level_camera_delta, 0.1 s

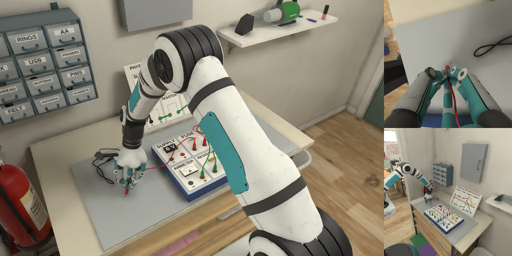R -206 750 619, -15 96 -25, 49 29 82, 1, tips 0 -10 146, 11 -4 148, 5 7 146, -5 7 146, -9 -3 148. Base. Camera 811, 1 63 77, 100 -1 0

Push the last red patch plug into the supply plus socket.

R500503499504500498499t500513497i495502497m497495497r504495499l511504493 B500500500
